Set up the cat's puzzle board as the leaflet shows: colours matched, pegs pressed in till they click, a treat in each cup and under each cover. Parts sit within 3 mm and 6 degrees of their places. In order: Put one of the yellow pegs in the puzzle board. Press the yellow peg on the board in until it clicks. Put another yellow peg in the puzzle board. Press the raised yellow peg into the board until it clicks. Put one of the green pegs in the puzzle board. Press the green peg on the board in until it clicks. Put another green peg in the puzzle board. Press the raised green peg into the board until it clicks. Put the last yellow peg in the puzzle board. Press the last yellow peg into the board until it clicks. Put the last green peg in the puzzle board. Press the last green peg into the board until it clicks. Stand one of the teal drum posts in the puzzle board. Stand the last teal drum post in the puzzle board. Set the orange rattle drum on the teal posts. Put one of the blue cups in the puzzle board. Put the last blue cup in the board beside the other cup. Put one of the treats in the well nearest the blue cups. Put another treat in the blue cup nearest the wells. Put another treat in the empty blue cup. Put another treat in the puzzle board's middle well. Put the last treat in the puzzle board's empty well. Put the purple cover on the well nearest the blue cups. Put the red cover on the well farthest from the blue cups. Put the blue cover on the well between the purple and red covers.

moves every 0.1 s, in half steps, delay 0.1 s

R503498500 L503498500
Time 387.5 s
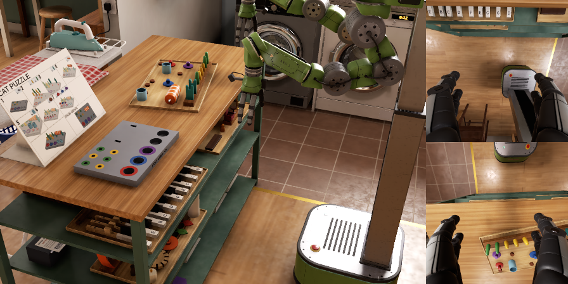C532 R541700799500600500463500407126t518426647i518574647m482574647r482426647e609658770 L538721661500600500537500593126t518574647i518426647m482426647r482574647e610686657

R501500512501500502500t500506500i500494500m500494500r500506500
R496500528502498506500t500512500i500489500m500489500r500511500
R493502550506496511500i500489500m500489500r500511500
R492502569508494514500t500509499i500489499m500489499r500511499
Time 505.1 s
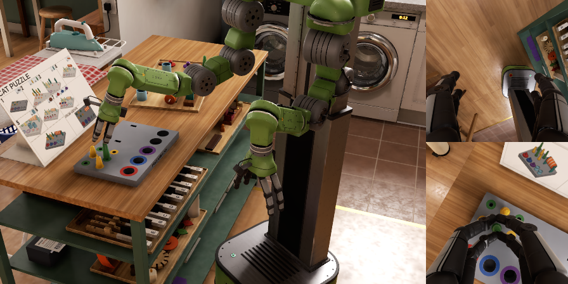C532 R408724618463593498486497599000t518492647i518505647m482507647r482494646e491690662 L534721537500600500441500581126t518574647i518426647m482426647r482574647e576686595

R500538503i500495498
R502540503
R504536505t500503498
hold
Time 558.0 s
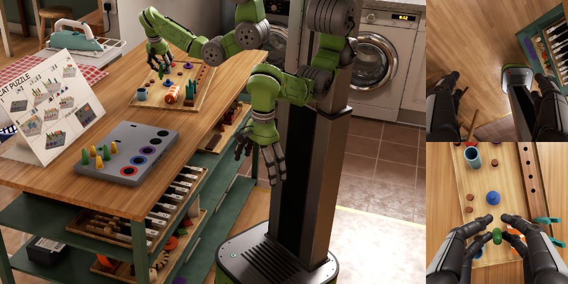C532 R447720757510594533596500472012t518486647i518514647m482515647r482484647e507679702 L534696537500600500441500581126t518574647i518426647m482426647r482574647e576662595

R439490443498462501500m500494498
R441490439498462501500r500507498
R443492435498460501500m500494498
R444494432500460503500m500493497r500507497
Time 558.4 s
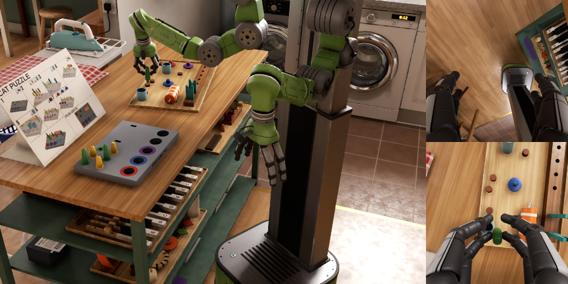C532 R433718745501594534600499500012t518486647i518514647m482516647r482484647e503678699 L534696537500600500441500581126t518574647i518426647m482426647r482574647e576662595

R446494428500462503500r500507497
R449494426498462501500r500508497
R452494423498460501500r500508497
R454494419498460501500m500492497
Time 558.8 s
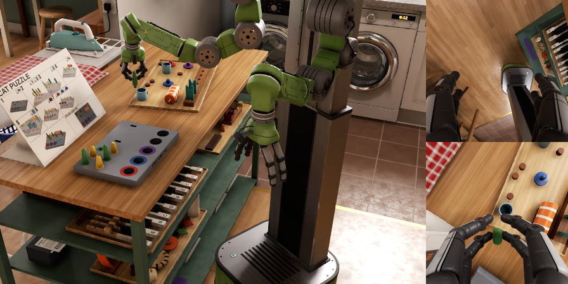C532 R419717728490594532595499532012t518486647i518514647m482515647r482485647e499678694 L534696537500600500441500581126t518574647i518426647m482426647r482574647e576662595

R458496414498462501500
R459496413498462501500
R462498411498460501500r500509497
R465500408500460503500m500491497
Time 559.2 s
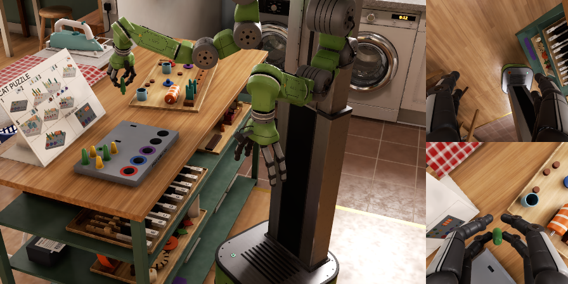C532 R410716712482594529584499554012t518486647i518514647m482515647r482485647e496677691 L534696537500600500441500581126t518574647i518426647m482426647r482574647e576662595

R470500405498460501500
R473502402498462501500
R477502400498462501500r500510497
R480504397498460501500m500490497
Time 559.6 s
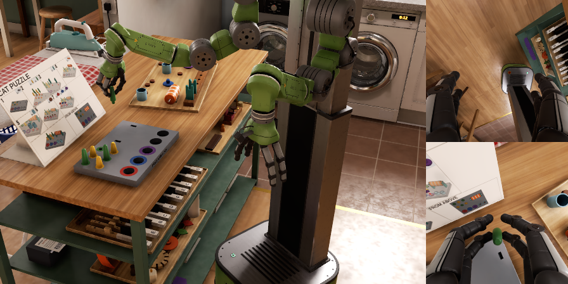C532 R402717689474594522563500578012t518486647i518514647m482515647r482485647e493676684 L534696537500600500441500581126t518574647i518426647m482426647r482574647e576662595

R484506396498460501500
R489508393498460501500r500510496
R493510392498462501500
R496514392498462501500m500489496
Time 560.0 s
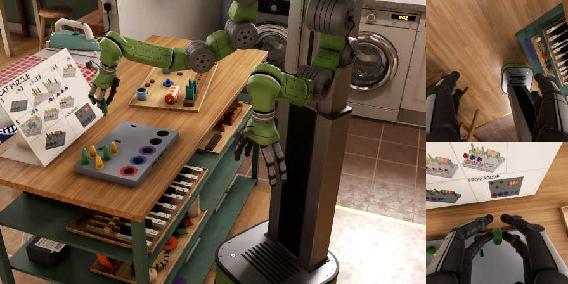C532 R399718669469594514541500591012t518486647i518514647m482515647r482485647e491676680 L534696537500600500441500581126t518574647i518426647m482426647r482574647e576662595

R500518394498462501500r500510496
R505522404498466501500r500511496
R506522418498472501500
R507524440498478501500m500488496
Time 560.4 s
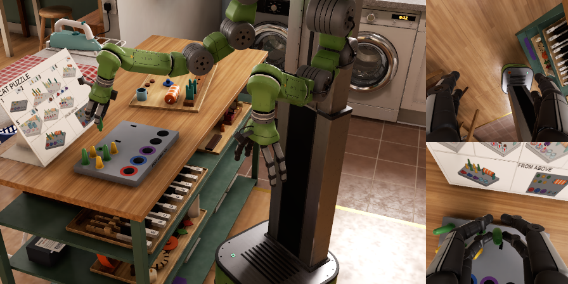C532 R398722647467594506515499599012t518486647i518514647m482515647r482485647e489675673 L534696537500600500441500581126t518574647i518426647m482426647r482574647e576662595

R507526457498484501500
R506524475m500488495
R503518490498496501500
Rm500487495
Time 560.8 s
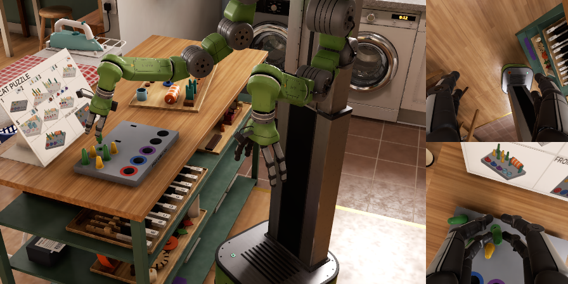C532 R399728636466594502504499600012t518486647i518514647m482515647r482485647e489676670 L534696536500600500441500581126t518574647i518426647m482426647r482574647e576662595

Rr500512495
hold
hold
Rm500487495
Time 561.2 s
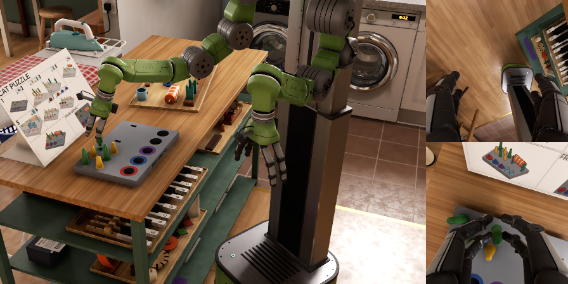C532 R399729636466594501503500600012t518486647i518514647m482515647r482485647e489677670 L534696537500600500441500581126t518574647i518426647m482426647r482574647e576662595

hold
Rr500513495
R502498503
Rm500486495
hold
R501498502
R501500502
R502508499m500486494r500514495
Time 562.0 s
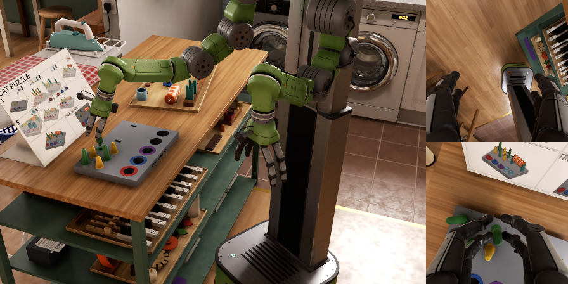C532 R399729636466594501503500600012t518486647i518514647m482515647r482485647e489677670 L534696537500600500441500581126t518574647i518426647m482426647r482574647e576662595

R503514498503500500500
R503514498
R503510500m500486494r500514494
R501508502
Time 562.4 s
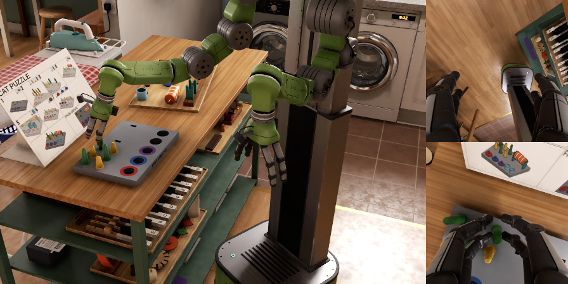C532 R399732635466594502503499600012t518486647i518514647m482515647r482485647e489677669 L534696537500600500441500581126t518574647i518426647m482426647r482574647e576662595

R501510502r500515494
R501512502m500485494
R503512500
R504512502r500515494
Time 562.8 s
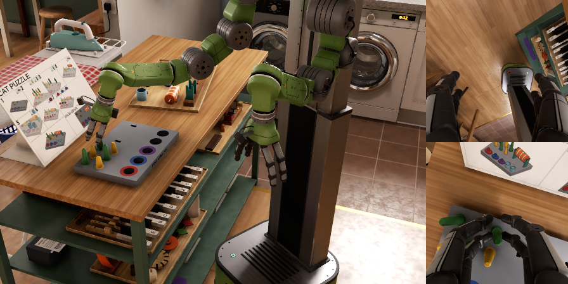C532 R399734635465594502503499600012t518486647i518514647m482515647r482485647e489677669 L534696537500600500441500581126t518574647i518426647m482426647r482574647e576662595

R504514502
hold
R501508502r500515494
Rr500516494
